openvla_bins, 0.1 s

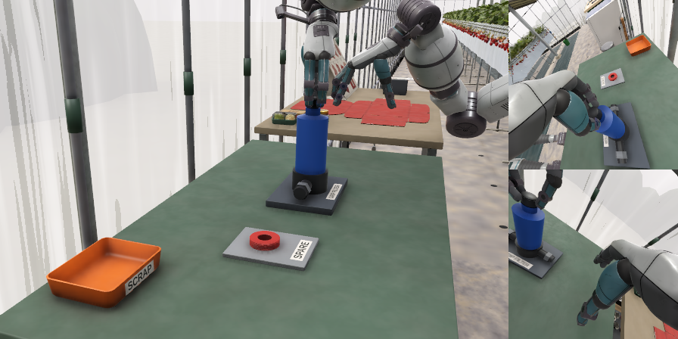R 294 -184 1282, -1 95 31, -95 -10 29, 119, tips 21 -14 152, 30 130 154, 6 130 155. L 134 -162 1082, -1 95 30, 2 -30 95, 24, tips 19 -35 153, 34 -80 154, 8 -78 154. Base. Camera 1171, 1 -95 -31

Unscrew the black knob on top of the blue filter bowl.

128 128 128 128 128 128 255 128 128 128 128 128 128 128 128 128 128 128 128 129 151 135 51 128 129 128 128 128 128 128 128 128 128 128 128
